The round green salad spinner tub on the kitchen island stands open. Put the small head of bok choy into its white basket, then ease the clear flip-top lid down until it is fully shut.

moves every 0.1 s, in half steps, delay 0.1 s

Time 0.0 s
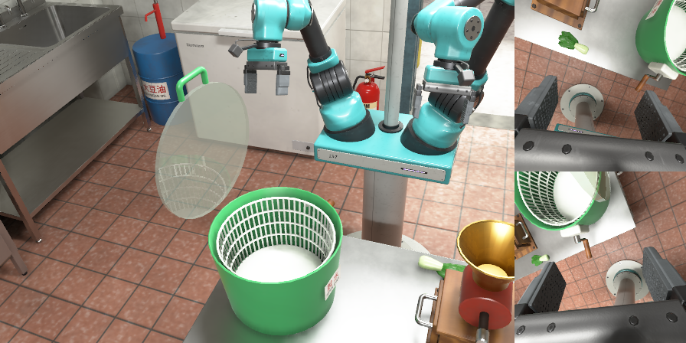C538 R486660535487588455422519559094 L582661489482592466403489522094

hold
L501516496500494500500
L503540489499486498497
L504562482499478496500
L507580480501470496500
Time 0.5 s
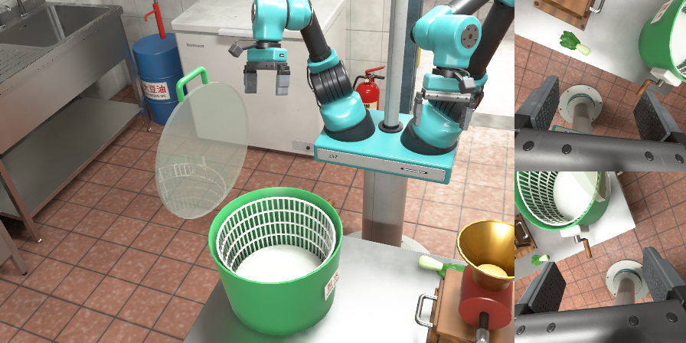C538 R486660535487588455422519559094 L582667487486592464402491515091

L506586478499466496500
L507582480497464497497
L507578480497464497500
L507574480495464497500
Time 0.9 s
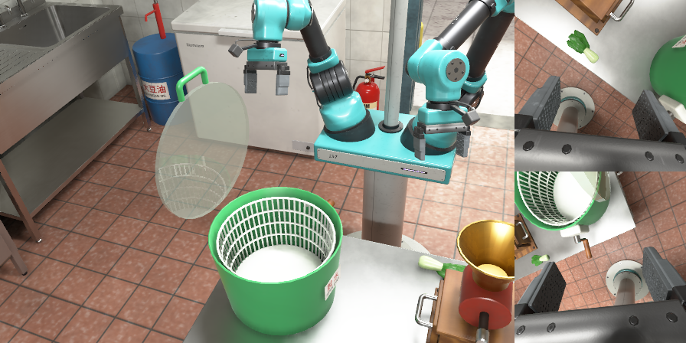C538 R486660535487588455422519559094 L584685482498592461401493489088

L506572482493464498500
L506572482493464498497
L507572481493464498500
L507570481491466498500
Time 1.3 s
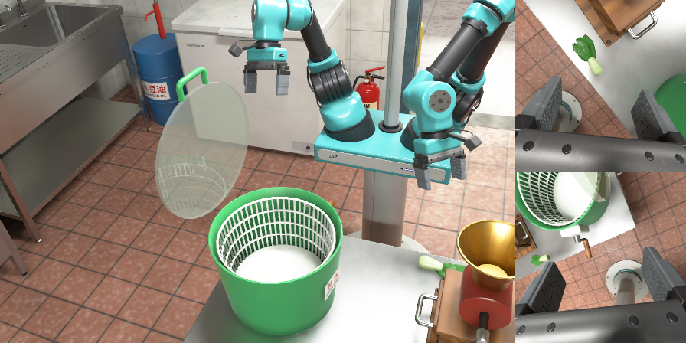C538 R486660535487588455422519559094 L585702478511590458407494463085

L507570480489466499500
L505576480489464499496
L507580480489466497500
L507584480487466497500
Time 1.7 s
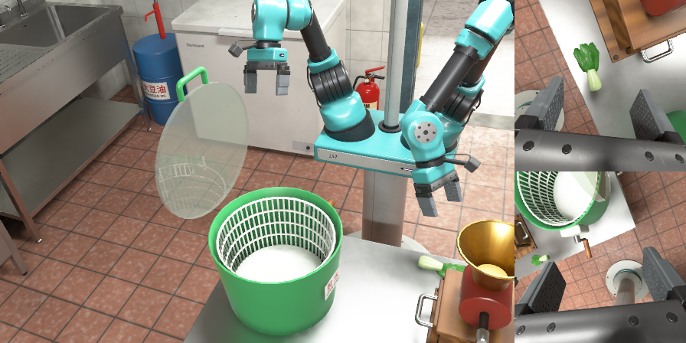C538 R486660535487588455422519559094 L587718473524587456420492440081

L507580480487470499500
L504568482490476501500
L503546489494486500500
L501518496
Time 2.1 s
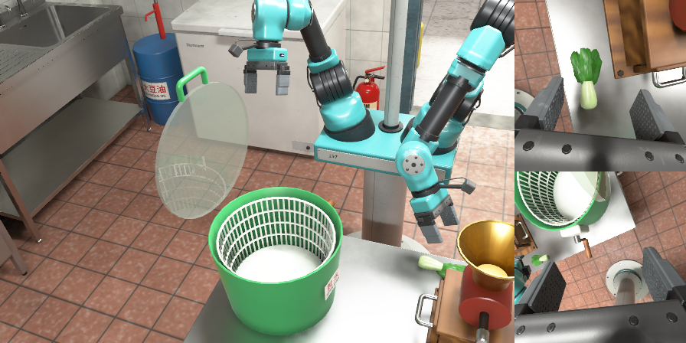C538 R486660535487588455422519559094 L588734469534583455434487426081

L502502499498498501500
hold
L500500500
L500500500502500499495
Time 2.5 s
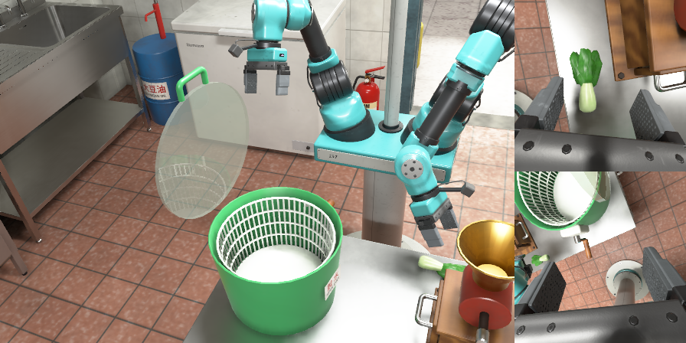C538 R486660535487588455422519559094 L588735469535582454435486425081

L500512500
L499532498500502500493
L499558498
L499576498500504500496
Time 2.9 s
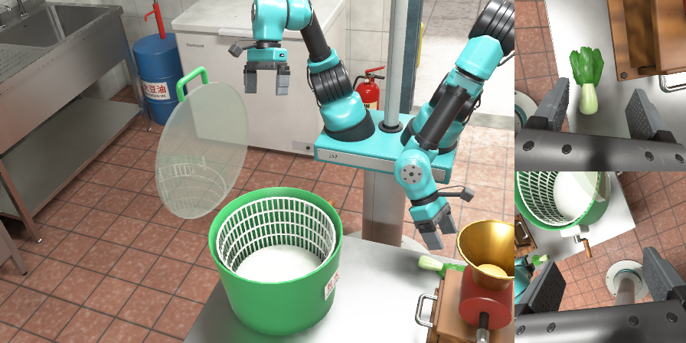C538 R486660535487588455422519559094 L588740469534582455435486426069

L500584500
L500576500500502500474
L502558499
L502540499
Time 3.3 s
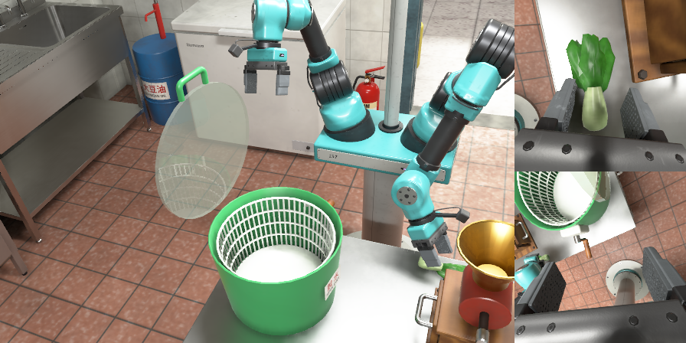C538 R486660535487588455422519559094 L588757468534582454433487427052

L500522500
hold
hold
hold
